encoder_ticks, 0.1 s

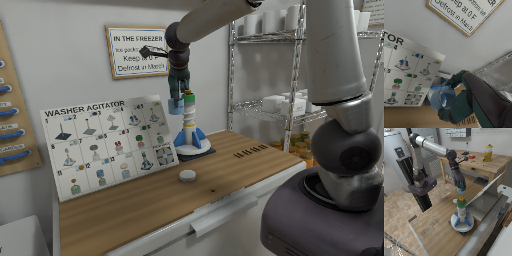R joints -34 17 -29 92 -22 47 54, 580 20 273, 0 0 -100, 82 -58 0, 52, tips 15 13 124, 24 80 125, 6 80 125, -10 43 56, -22 42 51. Torso joints 681. Base. Camera -32 487 432, 71 -63 -33, -67 -74 -4
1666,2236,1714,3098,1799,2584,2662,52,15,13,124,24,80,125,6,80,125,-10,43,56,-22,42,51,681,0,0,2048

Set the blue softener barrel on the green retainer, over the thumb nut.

1756,2250,1723,2973,1873,2654,2525,37,16,25,123,23,73,125,6,73,124,-11,44,55,-22,42,51,681,0,0,2048
